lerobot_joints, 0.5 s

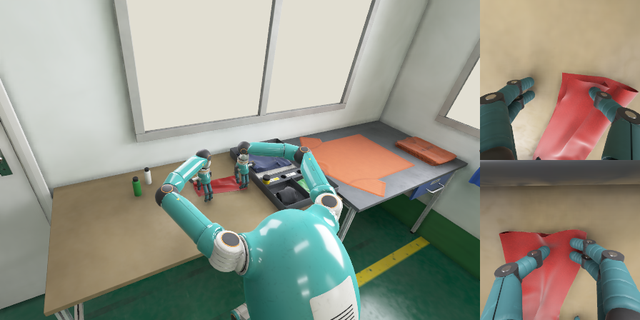R joints 126 53 -84 83 101 -87 -125, 587 -108 818, 0 1 -100, -100 -4 0, 30, tips 0 -24 145, 12 23 146, -12 22 146. L joints 120 52 -74 80 -84 93 60, 593 112 816, -2 0 -100, 100 8 -2, 85, tips 0 54 145, 12 -47 146, -12 -48 146. Torso joints 303. Base. Camera -362 509 1727, 70 -45 -55, -49 -87 8
{"right_j1.pos": 126.0, "right_j2.pos": 53.3, "right_j3.pos": -83.8, "right_j4.pos": 83.1, "right_j5.pos": 101.1, "right_j6.pos": -86.8, "right_j7.pos": -125.3, "right_grip.pos": 24, "right_thumb_x.pos": 0.0, "right_thumb_y.pos": -24.3, "right_thumb_z.pos": 145.4, "right_index_x.pos": 11.5, "right_index_y.pos": 23.1, "right_index_z.pos": 146.5, "right_middle_x.pos": -11.5, "right_middle_y.pos": 22.1, "right_middle_z.pos": 146.3, "left_j1.pos": 120.2, "left_j2.pos": 51.6, "left_j3.pos": -74.3, "left_j4.pos": 80.4, "left_j5.pos": -84.3, "left_j6.pos": 93.1, "left_j7.pos": 60.2, "left_grip.pos": 67, "left_thumb_x.pos": 0.0, "left_thumb_y.pos": 54.2, "left_thumb_z.pos": 144.9, "left_index_x.pos": 11.5, "left_index_y.pos": -47.4, "left_index_z.pos": 146.4, "left_middle_x.pos": -11.5, "left_middle_y.pos": -47.7, "left_middle_z.pos": 146.3, "t1.pos": 303.0, "forward.pos": 0.0, "left.pos": 0.0, "turn_left.pos": 0.0}

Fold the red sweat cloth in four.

{"right_j1.pos": 125.6, "right_j2.pos": 53.3, "right_j3.pos": -84.0, "right_j4.pos": 83.2, "right_j5.pos": 100.8, "right_j6.pos": -86.4, "right_j7.pos": -125.3, "right_grip.pos": 26, "right_thumb_x.pos": 0.0, "right_thumb_y.pos": -24.2, "right_thumb_z.pos": 146.0, "right_index_x.pos": 11.5, "right_index_y.pos": 26.4, "right_index_z.pos": 148.5, "right_middle_x.pos": -11.5, "right_middle_y.pos": 24.0, "right_middle_z.pos": 146.4, "left_j1.pos": 120.2, "left_j2.pos": 50.7, "left_j3.pos": -74.5, "left_j4.pos": 77.7, "left_j5.pos": -84.4, "left_j6.pos": 93.4, "left_j7.pos": 58.7, "left_grip.pos": 78, "left_thumb_x.pos": 0.0, "left_thumb_y.pos": 60.9, "left_thumb_z.pos": 145.2, "left_index_x.pos": 11.5, "left_index_y.pos": -54.3, "left_index_z.pos": 146.5, "left_middle_x.pos": -11.5, "left_middle_y.pos": -52.9, "left_middle_z.pos": 146.3, "t1.pos": 302.8, "forward.pos": 0.0, "left.pos": 0.2, "turn_left.pos": 0.0}
